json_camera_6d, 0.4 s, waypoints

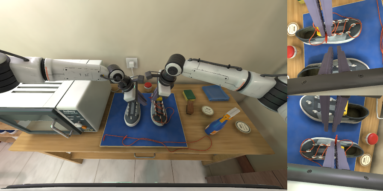R 62 12 584, -20 47 86, 6 -87 49, 5. L 5 39 593, 46 49 74, 3 83 -56, 13. Base. Head 0 49. Camera 608, 0 -66 -75
{"right": {"position": [0.062, 0.012, 0.584], "rotation": [-0.978, -0.145, -0.147, 0.056, -0.870, 0.489], "gripper": 0.005}, "left": {"position": [0.005, 0.039, 0.593], "rotation": [0.887, -0.278, -0.369, 0.026, 0.827, -0.561], "gripper": 0.013}, "base": [0.000, 0.000, 0.000], "head": [0.002, 0.850]}

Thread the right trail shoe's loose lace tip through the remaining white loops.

{"right": {"position": [0.060, -0.062, 0.522], "rotation": [-0.979, -0.124, -0.164, 0.055, -0.927, 0.372], "gripper": 0.000}, "left": {"position": [0.006, 0.041, 0.588], "rotation": [0.865, -0.296, -0.405, 0.036, 0.842, -0.539], "gripper": 0.022}, "base": [0.000, 0.000, 0.000], "head": [0.000, 0.849]}
